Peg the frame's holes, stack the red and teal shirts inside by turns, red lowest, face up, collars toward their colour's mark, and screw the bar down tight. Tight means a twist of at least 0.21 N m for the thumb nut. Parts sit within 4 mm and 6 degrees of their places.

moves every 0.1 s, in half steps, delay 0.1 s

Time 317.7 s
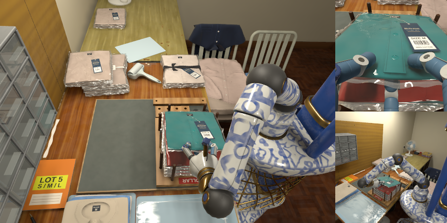C548 R535664356494544589589543485030t500469648i525518647m493505643e570591362

hold
R501500503497498501500
R500500500
hold
hold
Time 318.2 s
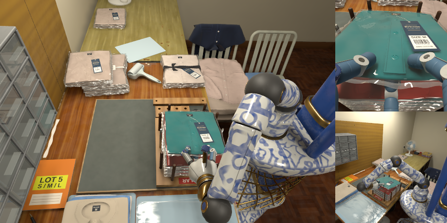C548 R535668356494542591589544486030t500470648i525518647m492505644e570595358

R500498500499498502500
R500498500499496502500
R502500501
R502500501498496499500
hold
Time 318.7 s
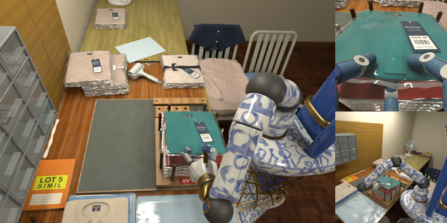C548 R535667356492542591589544488030t500470648i525517647m492505644e570595358

hold
hold
Rt500476500i516509501m501500500
Rt500469501i521512502
Rt500469500i521512502
Rt500469495i521512499m500499500
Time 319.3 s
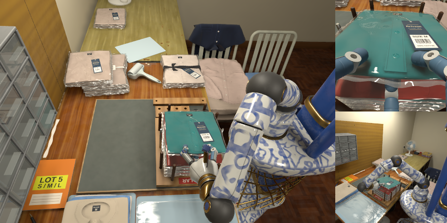C548 R535668356491542590589544489050t500452649i535523648m493505644e570594358

Rt500470492i521512497
Rt500472490i521512495
Rt500480492i521512493
Rt500486494i520512491
Rt500490495i517510491
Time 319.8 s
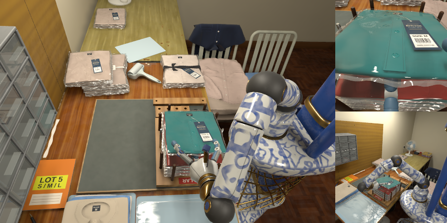C548 R535667356491542590589544489099t500410640i563539646m492504644e570594358

Rt500490495i513507493
Rt500491495i509505495
Rt500492495i507504496
R500502500496500501500t500491493i507504496
R500514500477504499500t500493493i506504495
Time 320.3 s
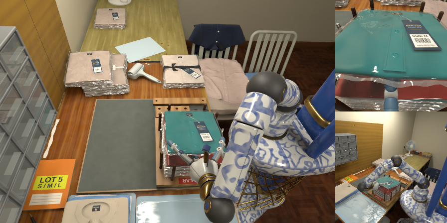C548 R535667356491542590589544489130t500392631i587553635m492504644e570594358

R499528502459506496500t500496496i506504495
R499534502450508498500t500500499
R502532501450508498500t500503502
R502518501466506499500
Rt500502501
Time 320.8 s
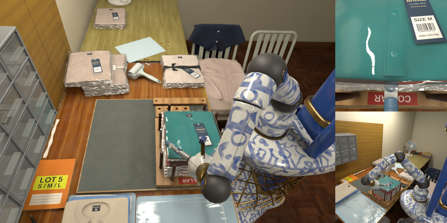C548 R535676355496571571589535470140t500387625i595558628m492504644e571586369

hold
hold
R497502501475500498500
R497508503453500496500
R498510506444500496500
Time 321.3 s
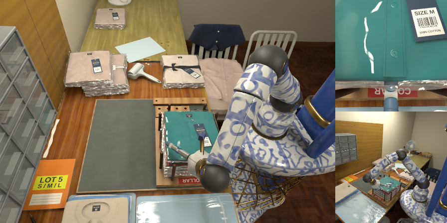C548 R535677355497579561588531465139t500388626i595558628m492504644e572582374

R498510499446500496500
R500504487465500498500
R502500475484500499500
R502496469492500499500
R502488475492500499500
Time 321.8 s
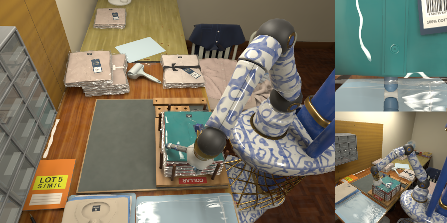C548 R535679352498596529589515456138t500389626i595558628m492504644e577574387

R505470491490500499500i501499500
R504454506485500499500i502499499
R506446515484500499500
R506448515485500499500i501499499
R502470507i502500498
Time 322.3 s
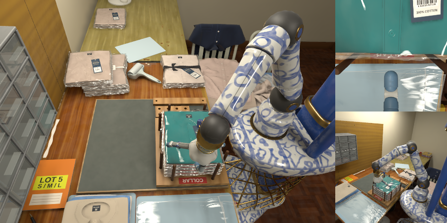C548 R536672349498598519589510455139t500389626i597557627m492504644e583569392

R499490502i503501496
Ri505502495
hold
R501498509498502499500t500520514i478487515m484510503
R496486543496512499500t500538520i466480520m467519503
